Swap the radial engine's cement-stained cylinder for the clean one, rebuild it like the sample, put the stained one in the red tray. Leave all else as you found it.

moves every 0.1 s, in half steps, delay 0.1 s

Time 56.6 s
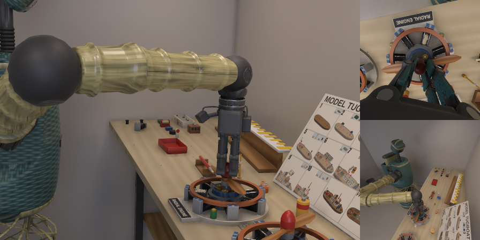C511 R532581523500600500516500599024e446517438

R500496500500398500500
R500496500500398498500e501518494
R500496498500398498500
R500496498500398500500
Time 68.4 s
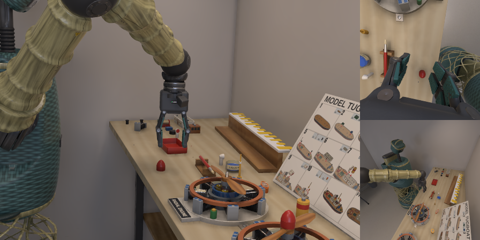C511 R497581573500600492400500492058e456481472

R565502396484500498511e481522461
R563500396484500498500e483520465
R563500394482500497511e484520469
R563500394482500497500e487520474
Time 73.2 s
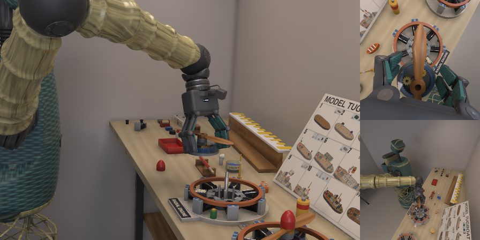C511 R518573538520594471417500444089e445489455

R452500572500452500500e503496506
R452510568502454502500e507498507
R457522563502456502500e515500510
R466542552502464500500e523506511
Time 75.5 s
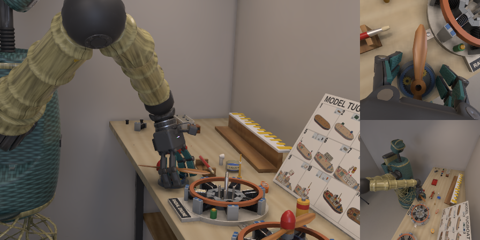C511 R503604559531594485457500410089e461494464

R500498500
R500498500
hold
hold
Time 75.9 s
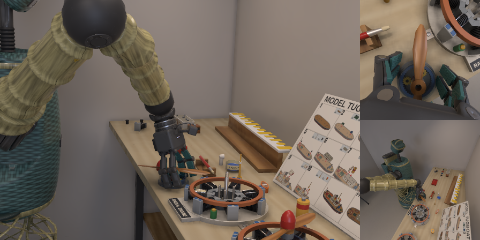C511 R503604560531594485457500410089e461493464

hold
hold
R500500500500500500510
hold
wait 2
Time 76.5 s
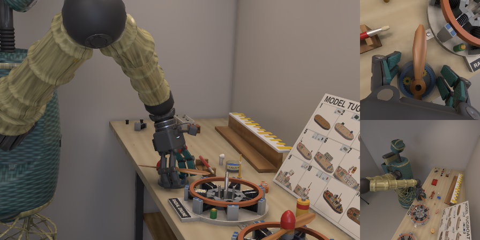C511 R503604560531594485457500410099e461493464

hold
hold
R500482502
R500460502
R498430502e464480485
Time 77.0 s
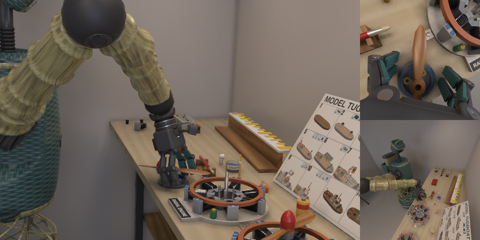C511 R503603560531594485457500410099e460493464

R498412498e455482477
R504424484502500502500e454496467
R513448467501498504483e460518454
R525476435505498511500
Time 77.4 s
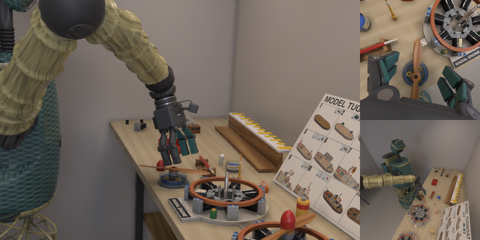C511 R503586558531594486457500410099e451490459

R533494406506496515468
R542500391508496517500e450596410
R544502387507496519485e455602419
R542502385507496519500e459596434
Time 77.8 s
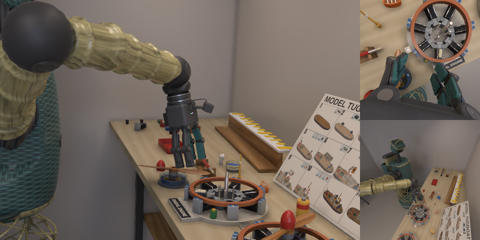C511 R510583540521597491459501409066e441506441

R543502383506496517481e465590447
R542502389506496517500e480600457
R539502398504496517494e491598466
R527508423502498512500e495564481
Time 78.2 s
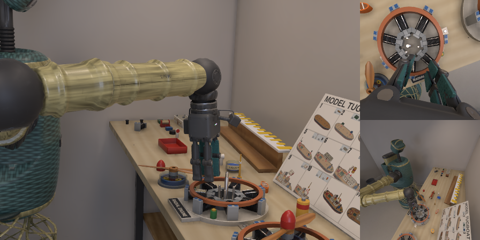C511 R520583515507600499463501407036e433529428

R517512452499500508500
R507508481497500504500
R502500498
R499498504
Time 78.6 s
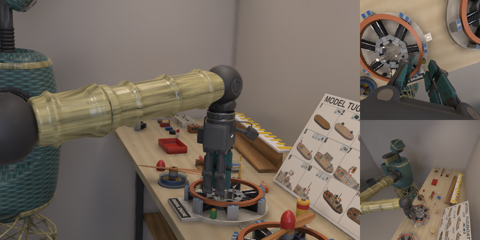C511 R524585502500600501464501407034e432537425

hold
hold
hold
hold
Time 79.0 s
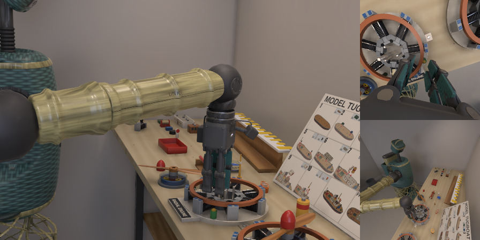C511 R524585503500600500464500407034e432537425

hold
hold
hold
R500516502
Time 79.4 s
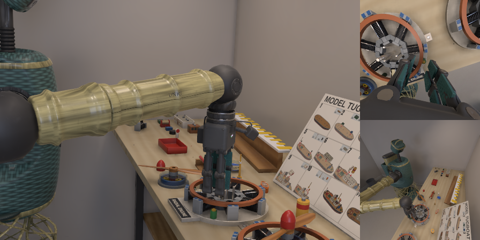C511 R524585503500600500464500407034e432537425

R499532504500498500500
R499538504
R500534502
R500520502
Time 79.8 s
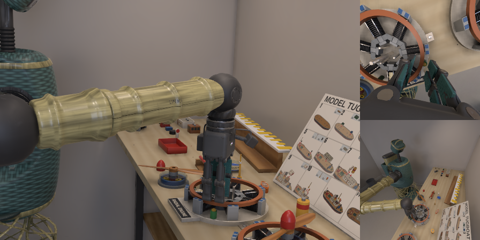C511 R524591503500600500464500407034e432539425

R500506502
hold
R500498500500500500475
hold
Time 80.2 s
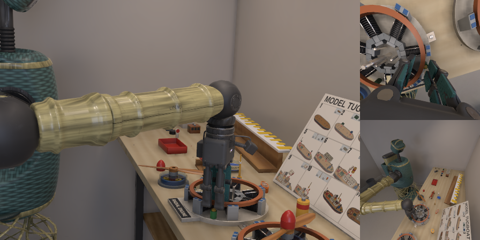C511 R524594503500600500464500407034e432539425

hold
hold
hold
hold
R498486502500500500496
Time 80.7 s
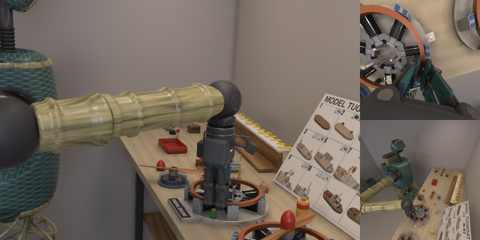C511 R524593503500600500464500407012e432539425

R496476501
R485478504502500502500
R471488506503500505500
R461496507503500506500
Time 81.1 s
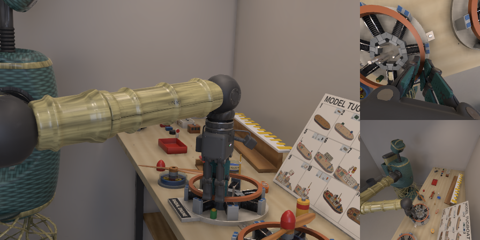C511 R524590503500600500464500407012e432539425

R458500508503500508500
R471508506
R488514502
R498510502
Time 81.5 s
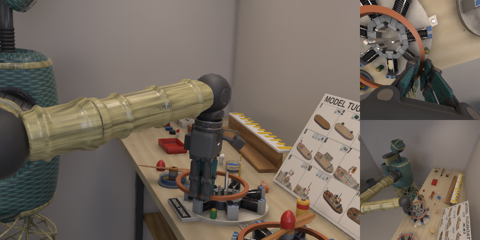C511 R515590504495600502464500407012e429544423

hold
hold
hold
R500500500500500500521
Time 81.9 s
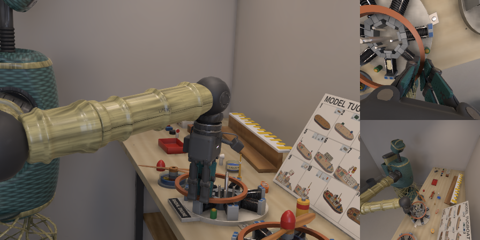C511 R515592504495600502464500407013e429545423

hold
hold
hold
hold
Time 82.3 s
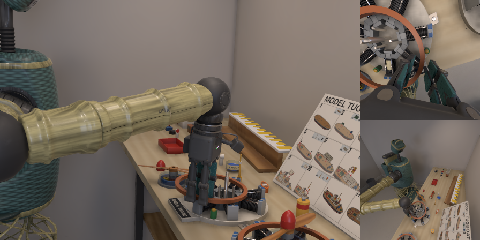C511 R515592504495600502464500407034e429545423

hold
R498488502
R497474504
R499458508500498500500
R500450516500496500503
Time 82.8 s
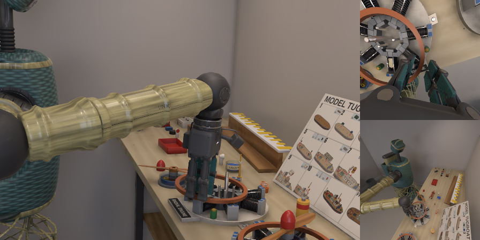C511 R515589504495600502464500407034e429544423

R497462538498488498503
R496484558497482495500
R494500574499478494500e531452525
R493510578499478494500e533458525
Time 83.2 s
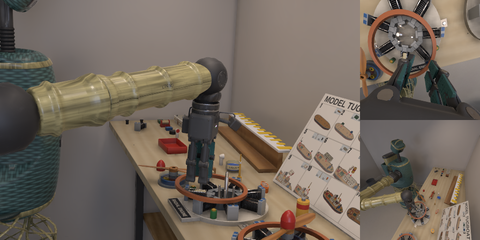C511 R514582514497600500474499403037e432534426

R494518560499482494500e527472520
R497522538501488496500e516484512
R498514516
hold
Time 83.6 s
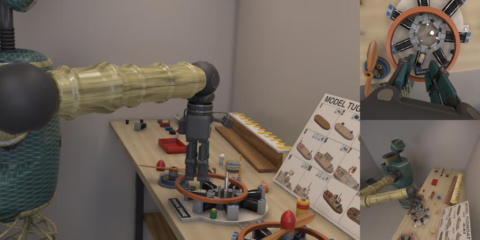C511 R513586525500600499486499401037e438527431

hold
R500500502
hold
hold
R500498500
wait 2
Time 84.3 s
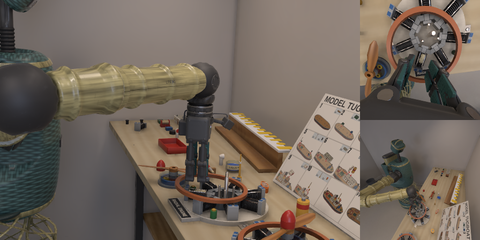C511 R513586525500600500486500401037e438527431

hold
R500516500
R500532500
R500542500
R498544500
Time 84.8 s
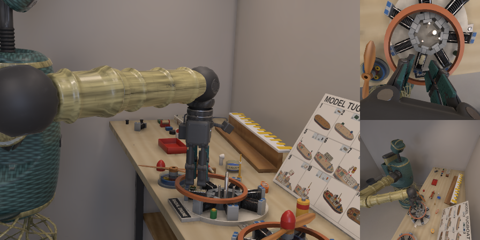C511 R513590525500600500486500401037e439528430

R498536502
R500526502
R500514500
hold
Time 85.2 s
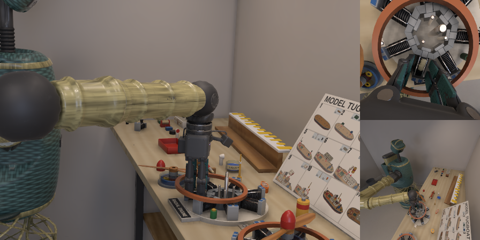C511 R513598525500600500486500401037e439530430

hold
R500498502500500500484
hold
hold
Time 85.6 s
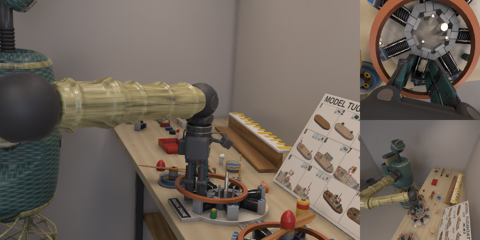C511 R513598525500600500486500401033e439530430

hold
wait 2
R500482500
R500460500
R498434502
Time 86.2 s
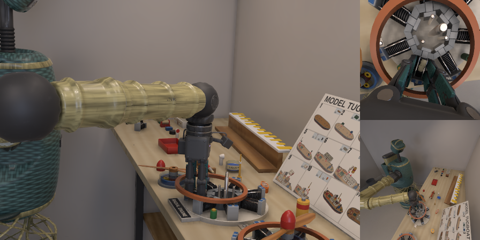C511 R513597525500600500486500401027e439530430

R497418506e497478506
R495430523
R491458547
R485480579500502500500
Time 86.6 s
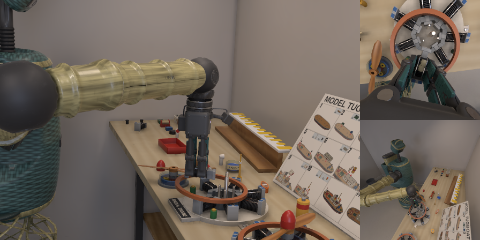C511 R512582527500600500486500401027e439525432

R477492604500504500500
R473498619500504500500e558422573
R475500624502504500500e561426581
R475500624502504500500e560430587
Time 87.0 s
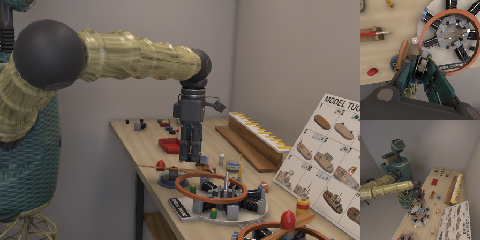C511 R508580548500600499484499401027e449508444

R473498623502504500500e558434593
R472500625502504500500e555438601
R474500626502504500500e554444604
R475498624504504501500
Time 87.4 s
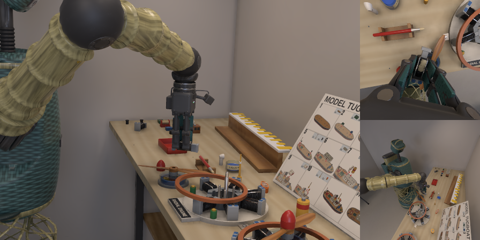C511 R502580575500600499480499402027e462492466

R475498624504504501500
R473500619502504500500e541460613
R476502612e538470606
R484518585502502500500e531486583
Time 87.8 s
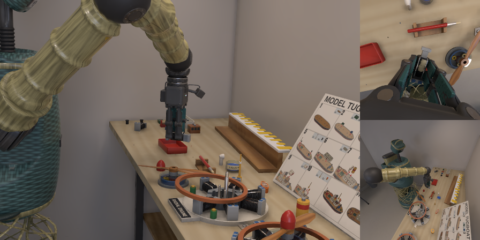C511 R496580602500600499477499403027e472481491

R488538555e528500558
R494566525e529514538
R499586508e532524529
R502574500e527524520
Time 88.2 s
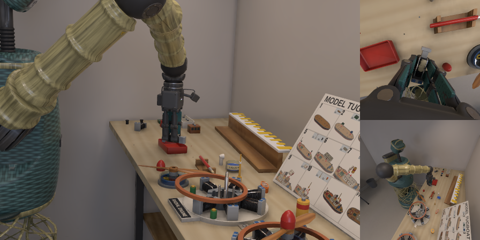C511 R494586615500600499477499403027e479480507

R500550500e518516513
R498526500
R500514500
R502508500
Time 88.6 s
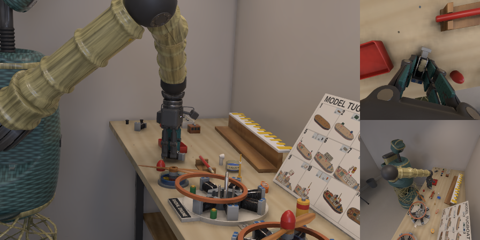C511 R494600615500600500477500403027e483484510

R500506500
R500504500
R500502500500500500504
hold
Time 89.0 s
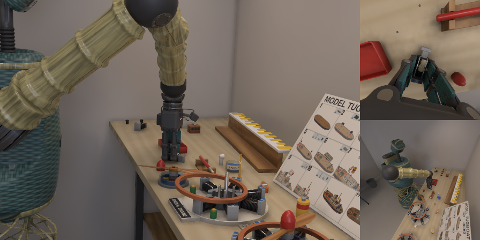C511 R494602615500600500477500403027e484484511

hold
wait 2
R500502500500500500510
hold
hold
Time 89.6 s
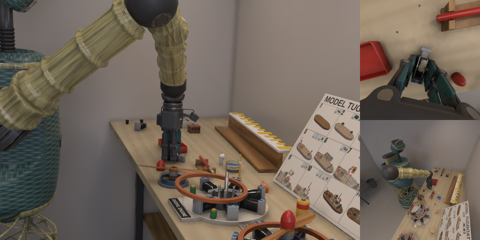C511 R494602615500600500477500403037e484484511

hold
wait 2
R500482502
R498462502
R498434500e477482479
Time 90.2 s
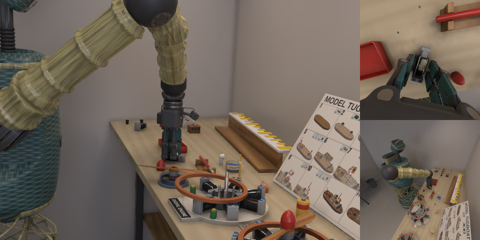C511 R494600615500600500477500403037e483484510

R498418502e473480474
R494426513500496500500
R487450533500488500500
R479476564500476500500
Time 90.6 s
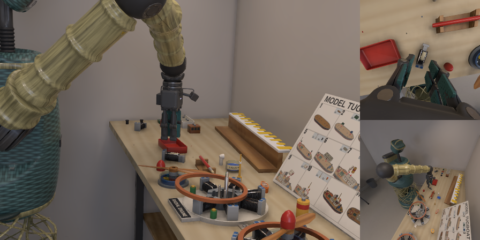C511 R493584617500600500479500402037e478480506

R467494588498466500500e527498583
R459500605498460500500e532504599
R458500613500458500500e530508605
R458500615502456500500
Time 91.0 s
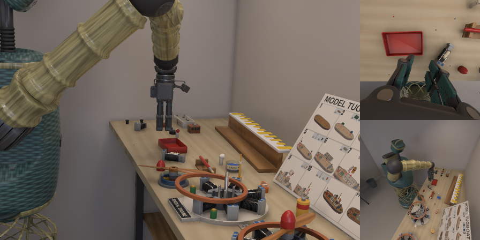C511 R485582637500600499505499400037e482478523

R456500615502456500500
R456502615502456500500e519520608
R458500615502456500503e517526607
R458502613502456500500e511528607
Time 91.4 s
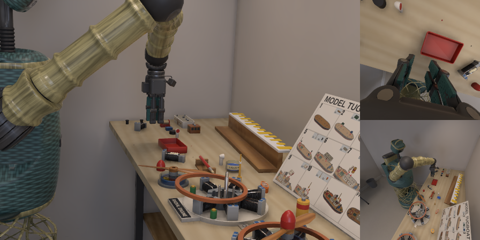C511 R475582662500600499538499408037e486481547

R458500613502456500500e505528608
R458500613502456500500e501532607
R458500615502456500500e495534606
R458502613502456498500e489536608
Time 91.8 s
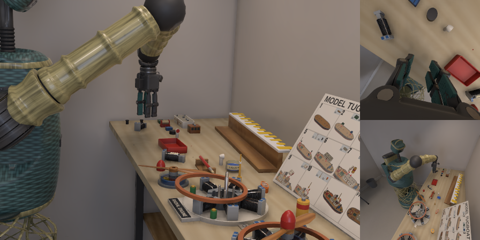C511 R466582687500600499567500426040e488487571

R458502611502458498500e485538605
R462506602502462500500e485538595
R468514584502468500500e485536581
R480524554502478498500e491530553
